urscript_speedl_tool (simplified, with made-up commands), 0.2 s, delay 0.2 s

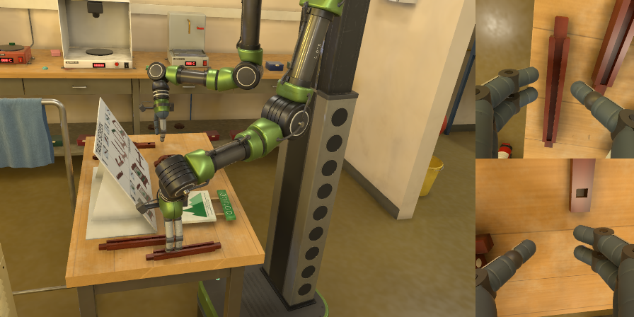R -252 649 1468, -4 100 8, -32 -9 94, 38, tips 0 -28 145, 12 27 147, -12 27 147. L -121 672 844, 1 100 -4, -32 4 95, 33, tips 0 25 145, 12 -24 147, -12 -25 147. Base. Camera 721, 4 45 89, 100 -8 0

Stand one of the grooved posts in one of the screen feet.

right: speedl(in_tool([0.000, 0.000, 0.000, 0.00, 0.00, 0.00]), a=5)
right: rq_move(179)
right: set_thumb([0.000, 0.000, 0.000])
right: set_index([0.000, 0.000, 0.000])
right: set_middle([0.000, 0.000, 0.000])
left: speedl(in_tool([0.000, 0.002, 0.037, 0.00, 0.00, 0.00]), a=5)
left: rq_move(188)
left: set_thumb([0.000, 0.000, 0.000])
left: set_index([0.000, 0.000, 0.000])
left: set_middle([0.000, 0.000, 0.000])
set_base([0.000, 0.000, 0.00])
